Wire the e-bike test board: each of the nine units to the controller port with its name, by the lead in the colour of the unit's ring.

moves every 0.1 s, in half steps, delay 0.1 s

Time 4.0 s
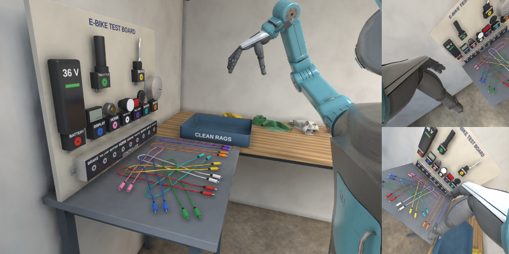C517 R553507455500600500403500524096t515488623i521606624m504606625e617513475 L513471356500600500597500476096t515512623i521394624m504394625e553475303

hold
Lm500502500
Li498500500m500519499
Li496500500m500544485
Li495500500m501555462
Lm502542456
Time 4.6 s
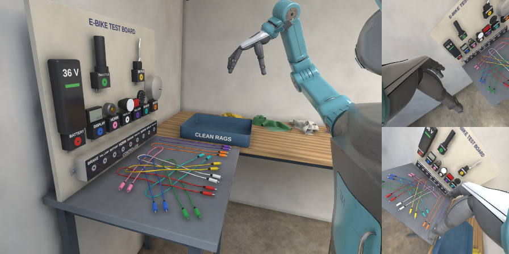C517 R553507455500600500403500524096t515488623i521606624m504606625e617513475 L513471356500600500597500476080t515512623i518394624m504438610e553475303

Li498500500m502518468
hold
Lm500501494
Lm500500496
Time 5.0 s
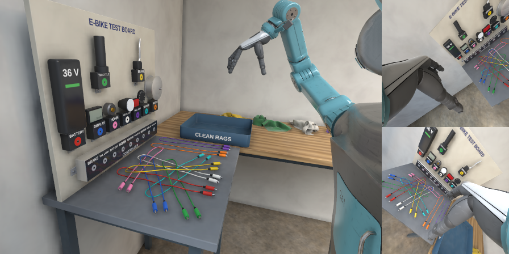C517 R553507455500600500403500524096t515488623i521606624m504606625e617513475 L513471356500600500597500476071t515512623i516395624m506456578e553475303

Rm500498500
Ri498500500m500481499 Lm500500498
Ri496500500m500456485
Ri495500500m501445462
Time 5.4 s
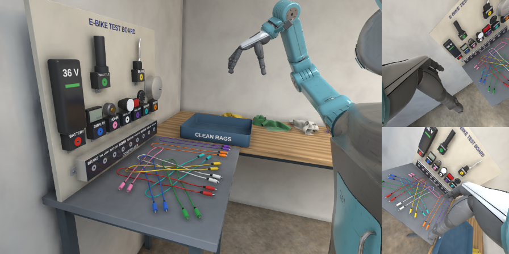C517 R553507455500600500403500524092t515488623i519605624m504584623e617513475 L513471356500600500597500476072t515512623i516394624m506456574e553475303

Rm502458456
Ri498500500m502482468
hold
Rm500499494
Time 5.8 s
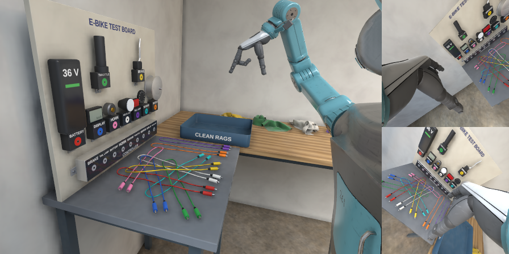C517 R553507455500600500403500524072t515488623i516605624m506544579e617513475 L513471356500600500597500476072t515512623i516394624m506456574e553475303

Rm500500496
hold
R500502500m500500498 L500502500
Re506496502 Le493494488
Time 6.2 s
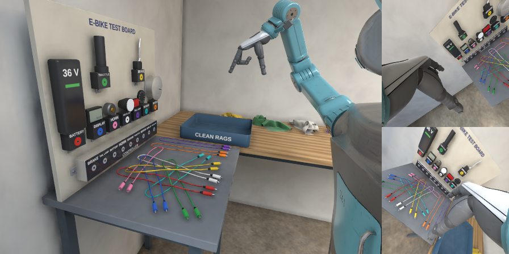C517 R553507455500600500403500524072t515488623i516605624m506544575e617513475 L513471356500600500597500476072t515512623i516394624m506456574e553475303

Re511492502 Le492488483
R500500500e513490502 L498500499e490484479
Re513490502 Le490484479
Re516488501 Le490482476
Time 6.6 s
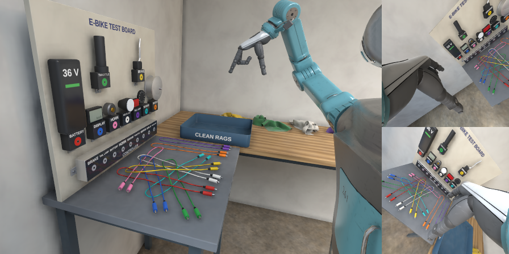C517 R553507455500600500403500524072t515488623i516605624m506544574e620511475 L513471356500600500597500476072t515512623i516394624m506456574e551471299

Re518484502 Le490480476
R500502500e521482502 Le490476476
Re522480503 Le491474474
Re523478501 Le491474474
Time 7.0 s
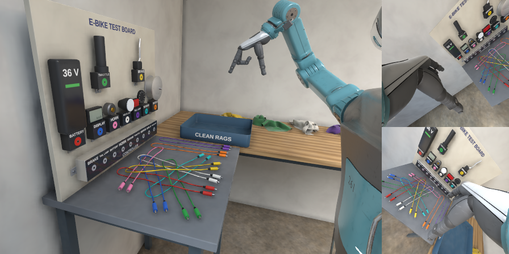C517 R553508455500600500403500524072t515488623i516605624m506544574e624507476 L513471356500600500597500476072t515512623i516394624m506456574e550466294

Re523478501 Le491474477
Re523478501 L500502500e493474478
Re522476500 Le495472479
Re522474500 Le496472481
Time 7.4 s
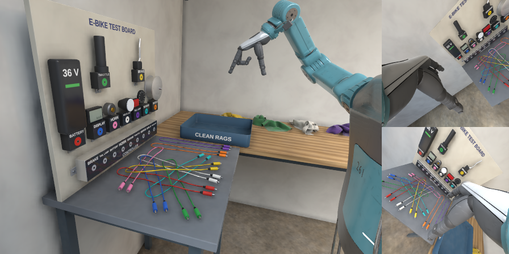C517 R552508455500600500403500524072t515488623i516605624m506544574e629502476 L513471356500600500597500476072t515512623i516394624m506456574e548461289

Re522474500 Le495474482
Re520474499 Le494474484
Re520474499 Le497472483
Re520472499 Le498472484
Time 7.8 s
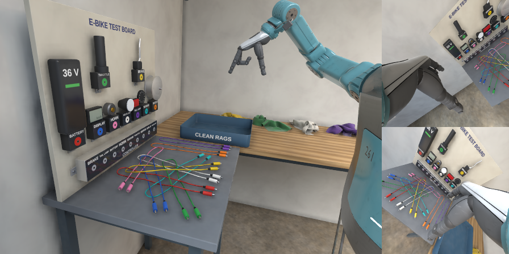C517 R552508455500600500403500524072t515488623i516605624m506544574e633497476 L513471356500600500597500476072t515512623i516394624m506456574e547455285

Re518472498 Le497474486
R500498500e518472498 Le496474488
Re518472498 L500498500e499472487
Re517470500 Le498472489
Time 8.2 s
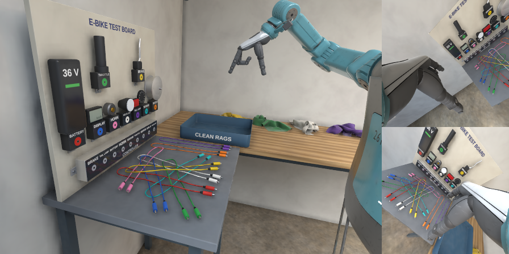C517 R552508455500600500403500524072t515488623i516605624m506544574e637490476 L513471356500600500597500476072t515512623i516394624m506456574e547449283

Re516474498 Le500476490
Re511478498 Le498480492
R500498500e508484498 Le499486494
Re507486500 Le501488496
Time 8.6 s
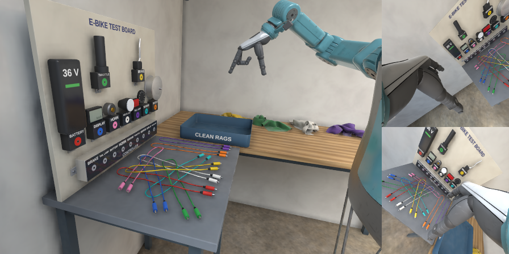C517 R553508455500600500403500524072t515488623i516605624m506544574e639485475 L513471356500600500597500476072t515512623i516394624m506456574e547445281

L500498500
Re503494499 Le501492498
hold
hold
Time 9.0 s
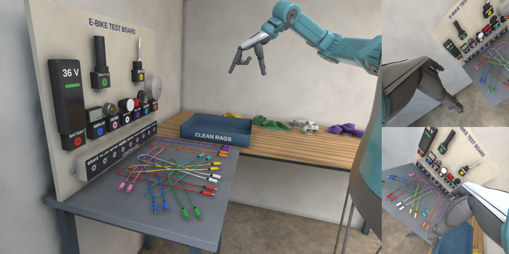C517 R552508455500600500403500524072t515488623i516605624m506544574e640484475 L513471356500600500597500476072t515512623i516394624m506456574e547443280

hold
hold
R503520499t500502501i500498501 L508514498t500498501i500502501
R507544497t500507501i499493501 L519532496t500493501i500507501
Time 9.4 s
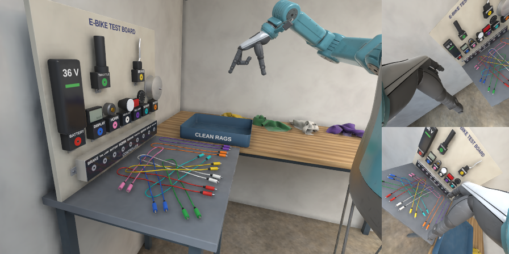C517 R553509455500600500403500524072t515488623i516605624m506544574e641485475 L513472356500600500597500476071t515512623i516395624m506456574e546443280

R509570497t500512501i499489501 L527550492t500488501i500511501
R511586498t500513501i500488500 L533562491t500487501i500512500
R513592499t500510501i500487493 L537572491t500490501i500513492
R511586498t500505499i500487486 L540576491t500495499i500514485
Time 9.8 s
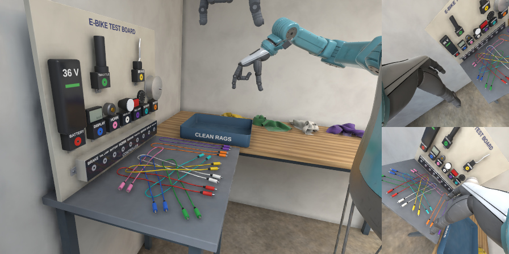C517 R555526454500600500403500524049t515503626i515589624m506544574e646491475 L520485355500600500597500476048t515497626i516411624m506456574e544447275

R509568497t500501498i501488484 L538572490t500499497i500512484e493512486
R507550497t500505493i501490489 L533564491t500495493i501510490
R506526499t500509486i501490495 L526548494t500490486i501510496
R502508501t500511483i501491499 L518534495t500489484i501509499
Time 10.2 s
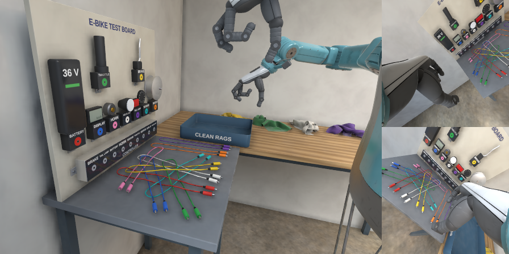C517 R557537454500600500403500524032t516511616i517572608m506544574e649493474 L528499353500600500597500476031t516488616i517428608m506456574e543450273

Rt501510487i501495500 L508518498t501490488i501505500
Rt501510494i501495500 L503506499t501491494i501504500
Rt501510498 Lt501490498i500503500
Rt500504499i500498499 Lt500494499i500502499
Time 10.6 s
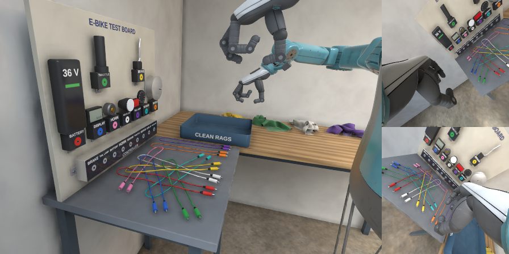C517 R556537454500600500403500524018t517522607i518567608m506544574e649493474 L528501352500600500597500476018t517478607i518433608m506456574e542450273

Rt500507497i501491496m500500498 Lt500493497i501509496m500500498
Rt501500500i499500500m501500500 Lt500500499i500501500m500500501 B501499500
Rt501503500i500501501m500500501 Lt501498500i500499501m500500501 B505496500
Rt500503500i500499500m500500501 Lt501497500i500501500m500500501 B512490499
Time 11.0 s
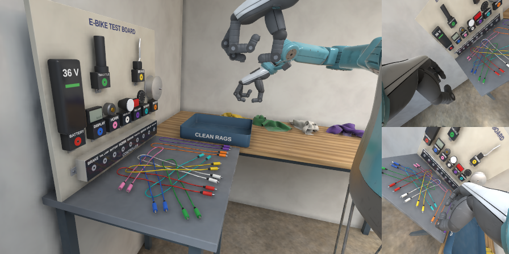C517 R556537455500600500403500524013t517526606i518564607m507544574e648493475 L528501353500600500597500476012t517474606i518436607m506457574e542450274

Rt500499501i500502501 Lt500501501i500498501 B520483498
Rt500500501 Lt500500501 B527477497
B533472497
Rt500501500 Lt500499500 B538468497
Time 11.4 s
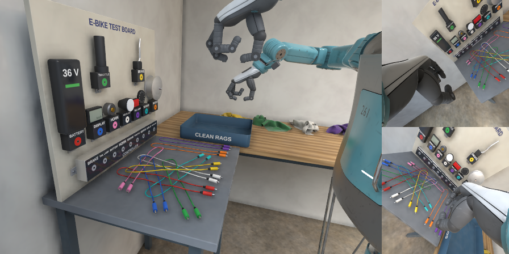C517 R548537467500600500403500525013t517527607i518566608m506543574e641493487 L519501366500600500597500475012t517473607i518434608m506457574e532450287

B543464496
R499502502 B547461496
B549459496
B550457495
